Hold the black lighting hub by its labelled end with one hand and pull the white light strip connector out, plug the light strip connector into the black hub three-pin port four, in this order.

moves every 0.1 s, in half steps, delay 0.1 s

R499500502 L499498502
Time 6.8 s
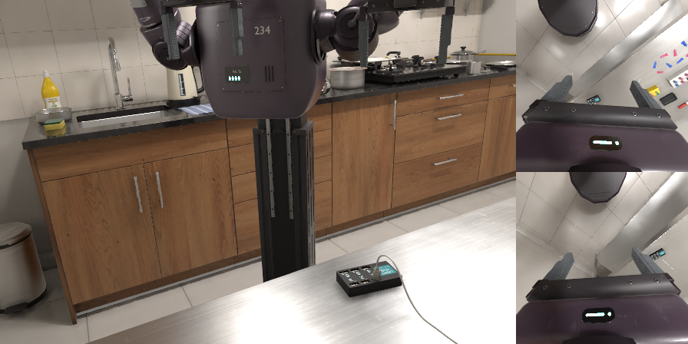C519 R477506429500600500594500466110e425440484 L559514420500600500594500466110e606447479

L498502499499506502500e496496499
L496508489499516504497e491492505
L496512480497526505500e494494500
L494516475496532507494e503502489
R499498502 L493520469495540510500
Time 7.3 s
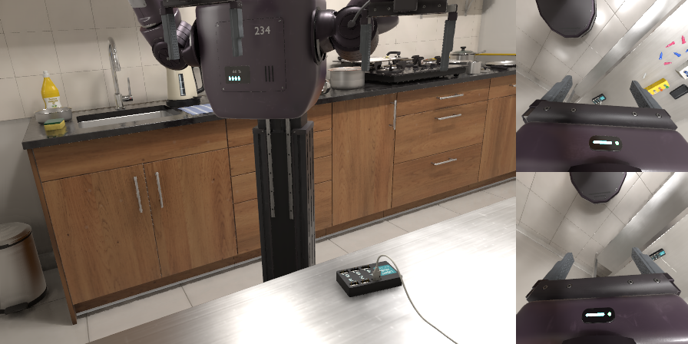C519 R477507429500600500594500466110e425440484 L559516417497600499590502455110e605446480

L493524464493548511500
L492526459489554512500
L488530455488560514495
L488532455485564513500
L488530455483566514497
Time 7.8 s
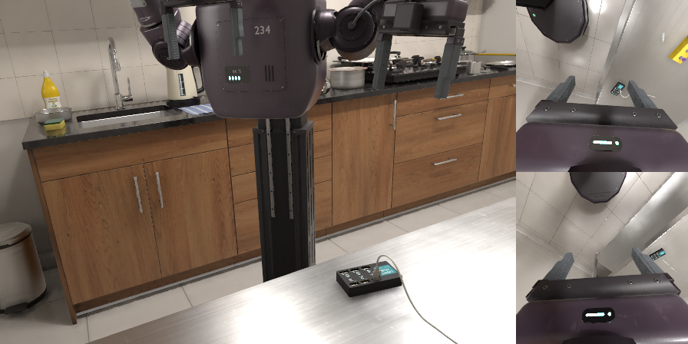C519 R477506429500600500594500466110e425440484 L556525404483599496553506415099e609450473

L489528457481566512500
L490528459479564513497
L488528462476562511500e504512480
L488528462474562512500
L489526464472562511500
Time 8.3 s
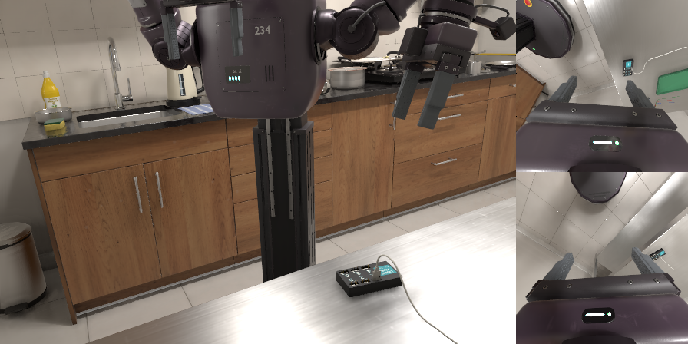C519 R477506429500600500594500466110e425440484 L553533392469595493494490401093e611454467

L489526466470562511495
L488526466467560510500
L488524468467560510497
L489522470465558509500
L489524472463558509497
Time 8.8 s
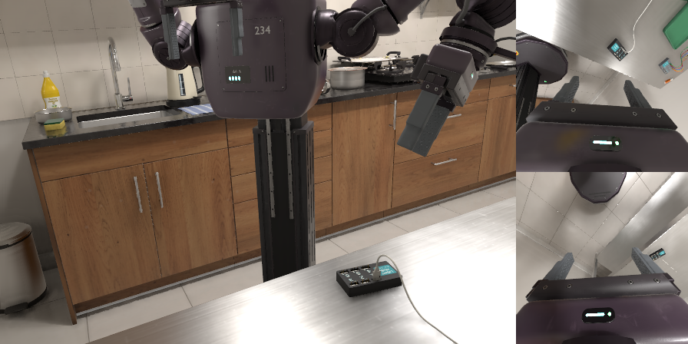C519 R477506429500600500594500466110e425440484 L551541382454588489443461427085e612459461

L488522474461556508500e497510478
L489522476461554508500
L487520479458554507500
L488520481456554507495
L488520481454552508500
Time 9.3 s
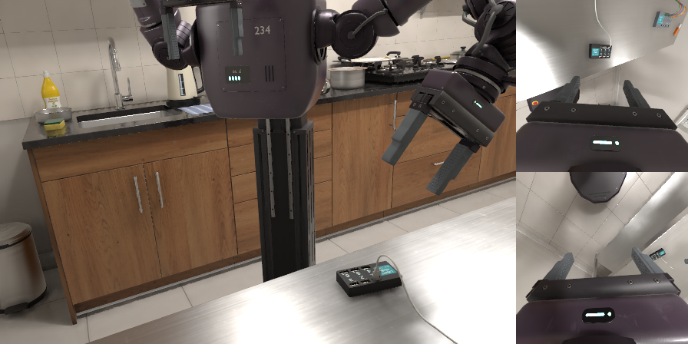C519 R477506429500600500594500466110e425440484 L547547374441579486422439484077e612462456

L488520483454550506497
L488518483451548505500
L487518485450546507497
L488516489449546505500
L489516491449544503497
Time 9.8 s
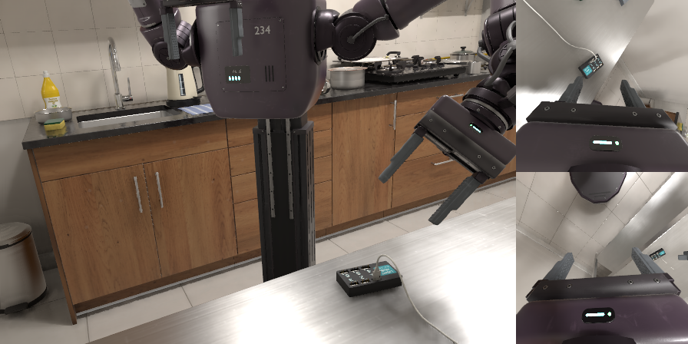C519 R477506429500600500594500466110e425440484 L544553369429568483433443548071e613467450

L487516491447542504500
L488516493445540504500
L490512495447536504500
L491510497453532504495
L491508499461526503500
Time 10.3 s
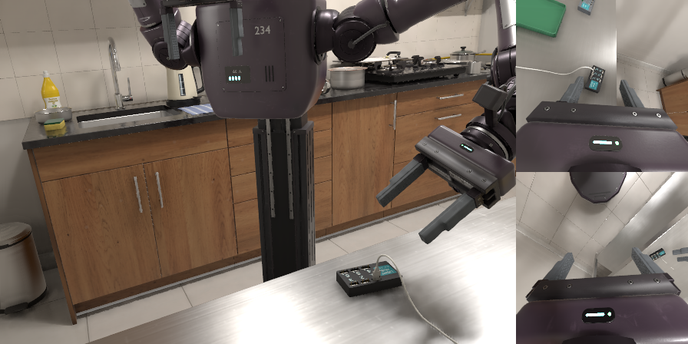C519 R477506429500600500594500466110e425440484 L541558366420557480462477589063e613473445

L492506500467520502497
L494504502475514501500
L497500503484508501500
L497498503490504501500
hold
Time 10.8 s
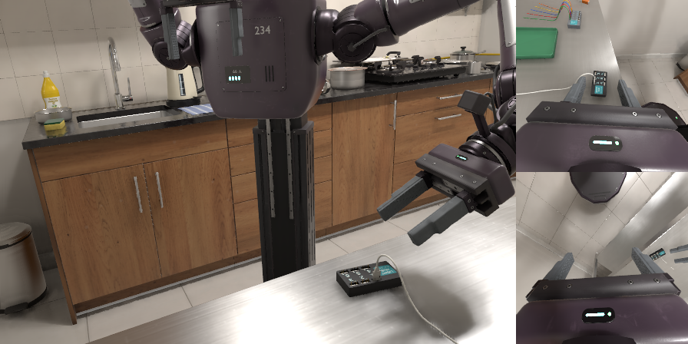C519 R477506429500600500594500466110e425440484 L540560365416550479476499597060e613477443

hold
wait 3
L500496506
hold
L497496505
hold
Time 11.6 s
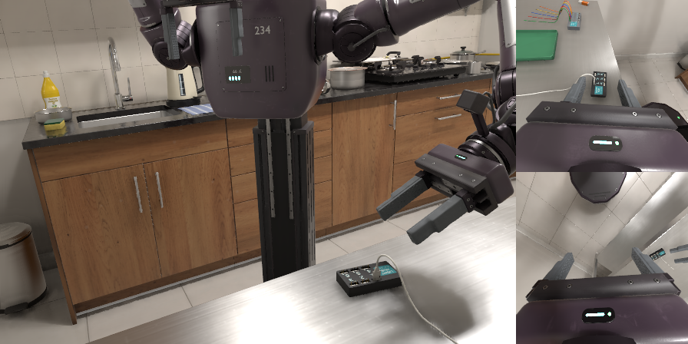C519 R477506429500600500594500466110e425440484 L540559365416550479476500597060e614477443

hold
L499512502500500500494
L498524501
L495532497e491520478
L491536497
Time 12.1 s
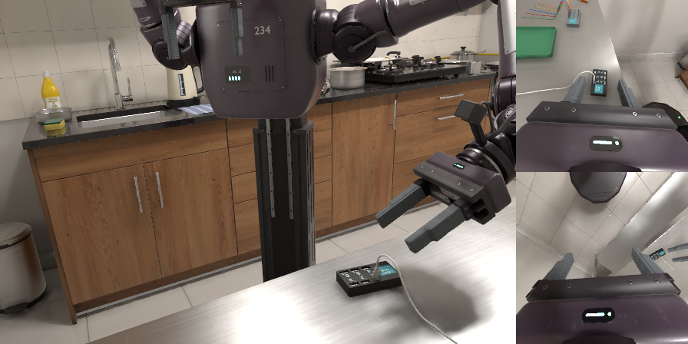C519 R477506429500600500594500466110e425440484 L539563365416550479476500597060e613479442

L487542498
L482540497
L480532496
L478522496
L483512499
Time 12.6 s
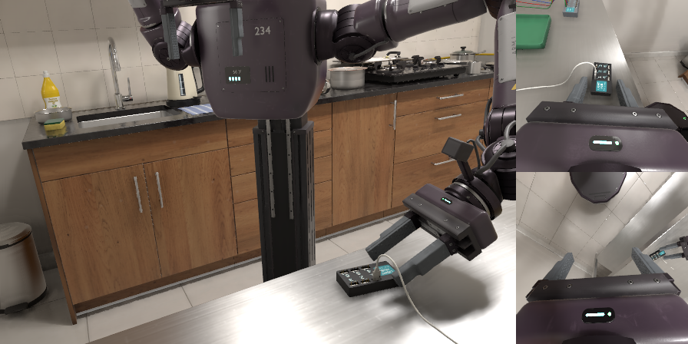C519 R477506429500600500594500466110e425440484 L535574363416550479476500597054e610485435

L490504501
L494500502
L497498503500502500500
hold
L499498502499500498460
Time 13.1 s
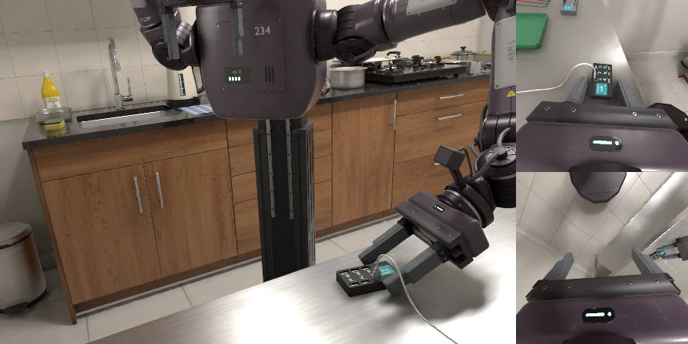C519 R477506429500600500594500466110e425440484 L533575363416550480477500597054e609486433

L499498502499500498460
L499496504500500500460
hold
L501498502500500500460
L501498502500500500490
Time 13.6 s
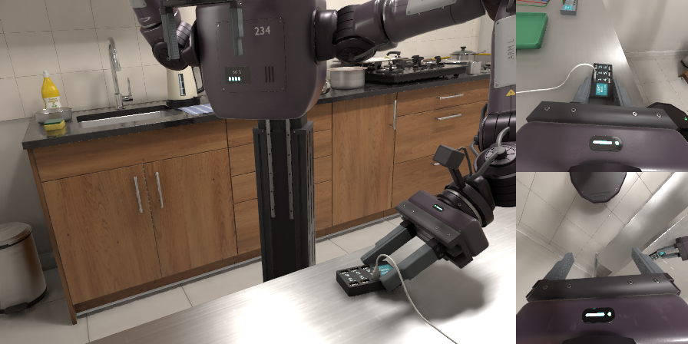C519 R477506429500600500594500466110e425440484 L533575363416550480477500597040e609486433

L499498502500500500490
L499498504500500500490
hold
hold
L499498502
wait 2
L497482505500502500500
L495466506500506500500
L489454512499508498500
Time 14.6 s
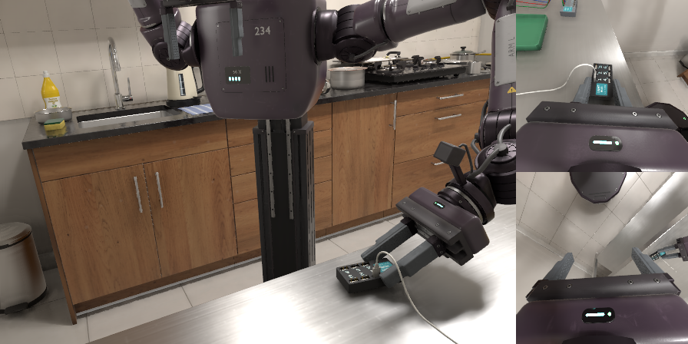C519 R477506428500600500594500466110e425440484 L533573363416550481478500597039e609485433

L479448519499508498500
L466444527500510500500
L456442534500512500500
L444442542500512500500
L434446550500512500500
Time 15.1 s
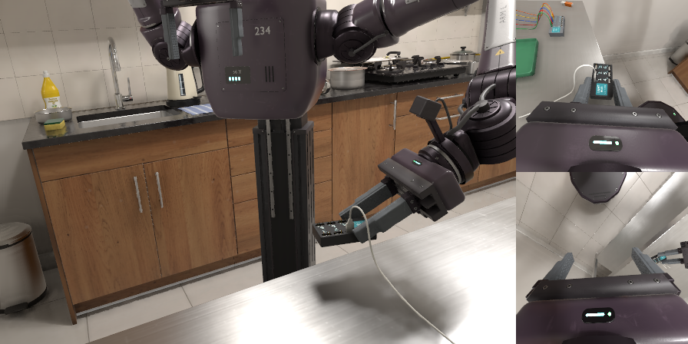C519 R477506429500600500594500466110e425440484 L524559369415551489487500599039e609477437

L427450554500512500500
R497500503 L423456557500512500500
R485502498e498496507 L421462558500510500500
R471506494500498500472e496490516 L420466558498510501500
R459508490500496500500e495490518 L420470558499508502500
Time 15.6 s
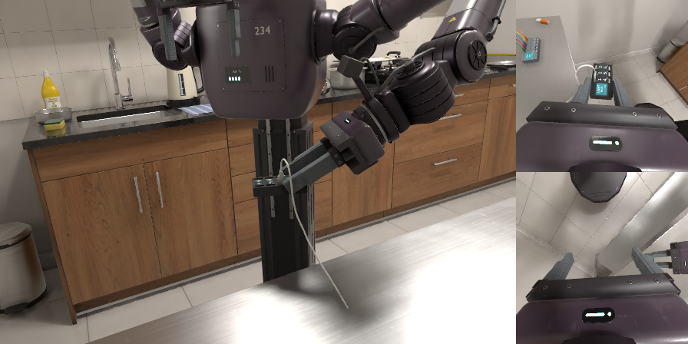C519 R476507428500600500594500466110e425440485 L506548382414551497496500600039e605468437

R451512484500494500460e495494516 L420474558501508502500
R446516473498492499460e494500506 L420478558500508500500
R444520461498490499460 L420482558500508500500
R462528443500486500460 L427484554500506500500
R487536431500482500462 L437488547501506502500e468498476
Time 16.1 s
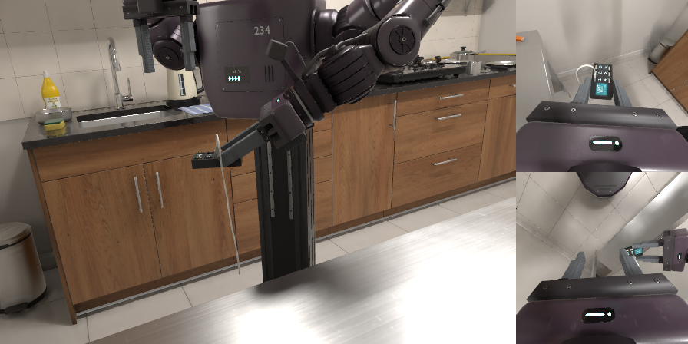C519 R462512419501600500596499474057e422439488 L481542399414551504505500600039e596463433

R517540438498482501500 L452492536e481510479
R534540454498484501500 L463492530501502502500e482508482
R535538472498486501500 L472492525498502501500e485506486
R526536488498488501500 L481494519e490508488
R511530496498492499500 L488498510500502500500e493506492
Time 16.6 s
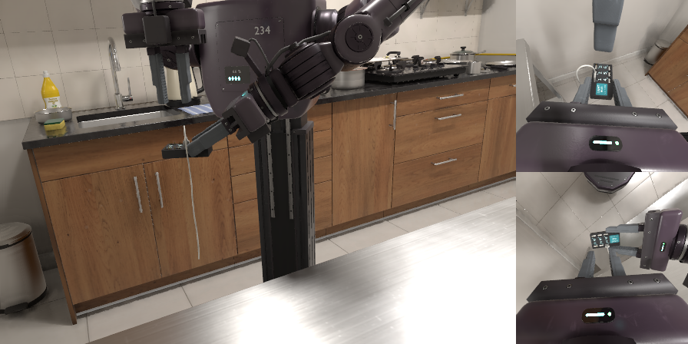C519 R467523406500600500599500489026e431444475 L470540407414550507508500600039e590463428

R502520501498496499500 Le496504495
R499510502500498500500 L499498502
hold
hold
hold
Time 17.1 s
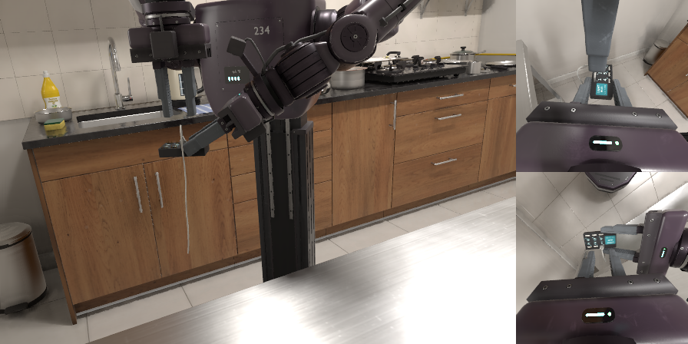C519 R468527405500600500600500492026e430446473 L469540408414550508509500600039e590464427

hold
hold
hold
hold
R500498506 L499500502
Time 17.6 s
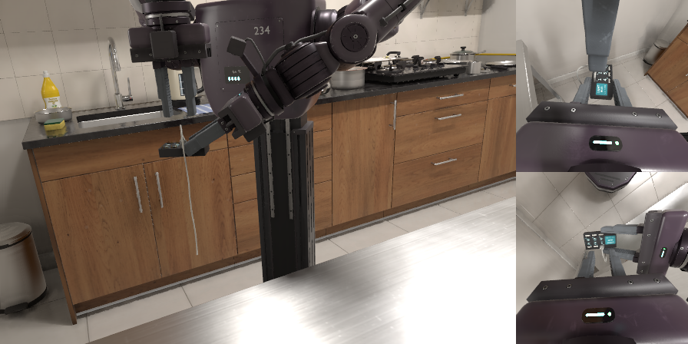C519 R468527405500600500600500492026e430446473 L469540408414550508509500600039e590464427

R498498507
hold
hold
hold
hold
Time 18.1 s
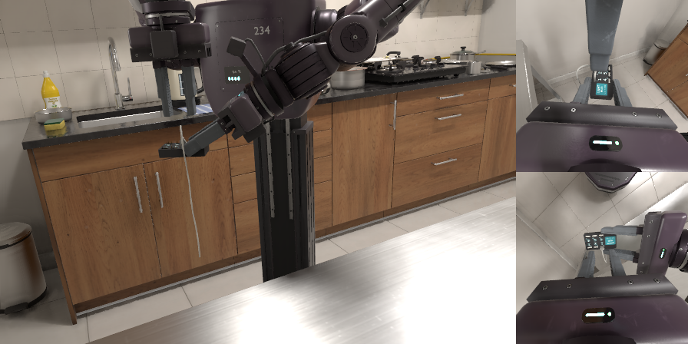C519 R468527406500600500600500492026e430445473 L469540407414550508509500600039e589464427

hold
hold
hold
hold
hold
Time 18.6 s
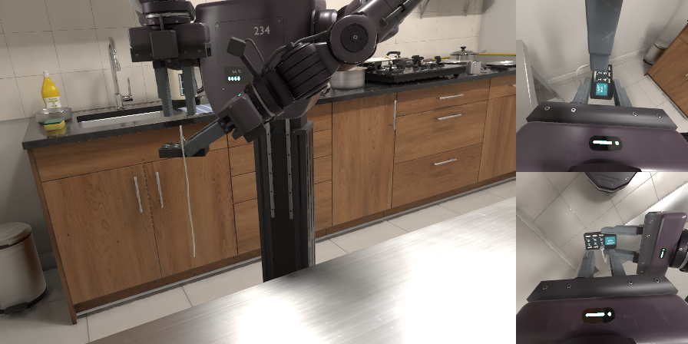C519 R468527406500600500600500492026e430445473 L469540407414550508509500600039e590464427

hold
hold
hold
hold
R499506502
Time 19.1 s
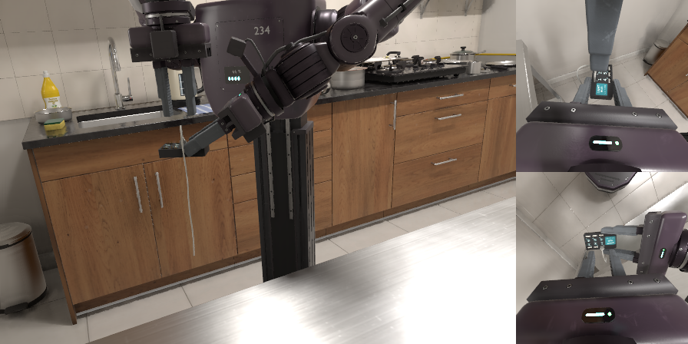C519 R468527406500600500600500492026e430446473 L469540407414550508509500600039e590464427

R499516502
R499522502
R499524502
R499526502
R499528502500500500495
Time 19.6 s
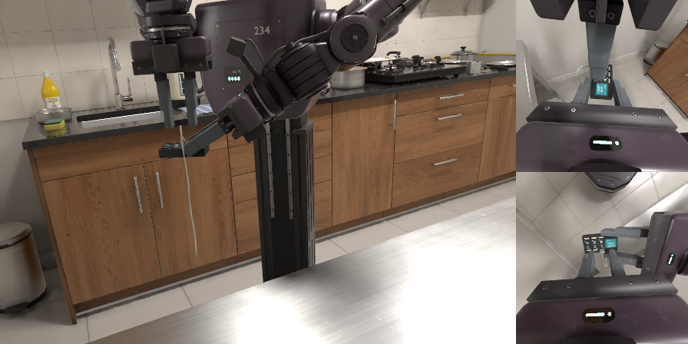C519 R468532405500600500600500492026e429447472 L469540407414550508509500600039e590464427

R499526502
R499520502
R499512502
R499506504
R499502504
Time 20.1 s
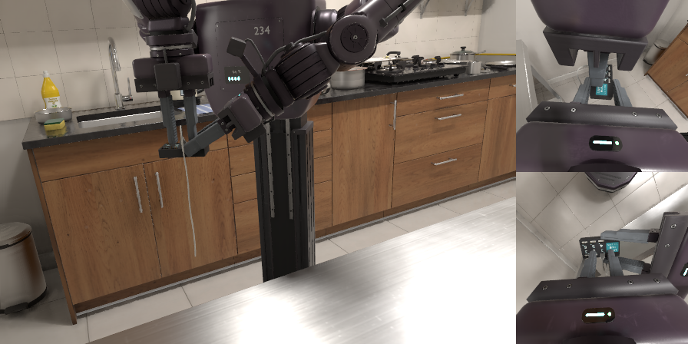C519 R468538405500600500600500492021e427450469 L469540407414550508509500600039e590464427

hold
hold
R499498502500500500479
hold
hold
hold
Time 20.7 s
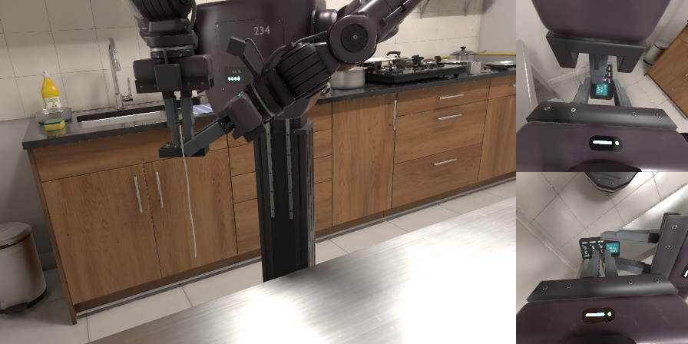C519 R468538405500600500600500492009e427451469 L469540407414550508509500600039e590464427

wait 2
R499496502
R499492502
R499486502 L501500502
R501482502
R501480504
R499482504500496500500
